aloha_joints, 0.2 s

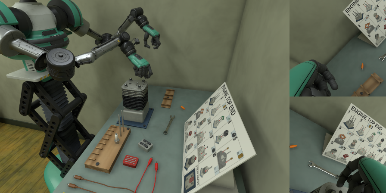R joints 63 -1 -73 79 21 -96 82, 506 102 229, 1 0 -100, 96 -27 1, 5, tips 16 33 106, 18 62 109, 6 44 63, -10 43 56, -22 42 51. L joints 31 42 -6 110 47 -93 9, 503 305 335, 0 0 -100, -98 18 0, 10, tips 18 -29 106, 17 -64 108, 6 -43 74, -10 -40 66, -22 -39 59. Torso joints 388. Base. Camera 747 -676 582, -25 83 -49, 96 28 -1
[0.536, 0.738, -0.096, 1.915, 0.819, -1.621, 0.156, 0.10, 0.018, -0.029, 0.106, 0.017, -0.064, 0.108, 0.006, -0.043, 0.074, -0.010, -0.040, 0.066, -0.022, -0.039, 0.059, 1.094, -0.016, -1.268, 1.371, 0.361, -1.678, 1.438, 0.05, 0.016, 0.033, 0.106, 0.018, 0.062, 0.109, 0.006, 0.044, 0.063, -0.010, 0.043, 0.056, -0.022, 0.042, 0.051, 0.388, 0.000, 0.000, 0.000]

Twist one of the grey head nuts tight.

[0.541, 0.738, -0.098, 1.916, 0.819, -1.625, 0.158, 0.10, 0.018, -0.029, 0.106, 0.017, -0.064, 0.108, 0.006, -0.044, 0.074, -0.010, -0.040, 0.066, -0.021, -0.039, 0.059, 1.122, 0.079, -1.241, 1.511, 0.426, -1.673, 1.334, 0.07, 0.017, 0.031, 0.106, 0.017, 0.063, 0.108, 0.006, 0.043, 0.069, -0.010, 0.042, 0.059, -0.022, 0.041, 0.054, 0.386, 0.000, 0.000, 0.000]
